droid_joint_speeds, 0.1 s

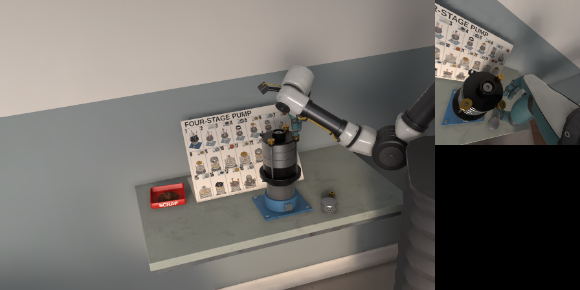R joints 24 5 98 -35 -113 67, 451 -363 295, 0 0 -100, 9 -100 0, 32, tips 15 23 124, 24 70 126, 6 70 125, -10 40 65, -22 40 59. Torso joints 447. Base. Camera 247 947 880, 31 -85 -43, -95 -30 -9

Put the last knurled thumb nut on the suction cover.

[-0.50, 0.75, 0.66, 0.98, 0.06, -0.21, 0.67, 0.000, 0.000, 0.000, 0.000, 0.000, 0.000, 0.000, 0.000, 0.000, 0.000, 0.000, 0.000, 0.000, 0.000, 0.000, 0.000, 0.000, 0.000, 0.00]
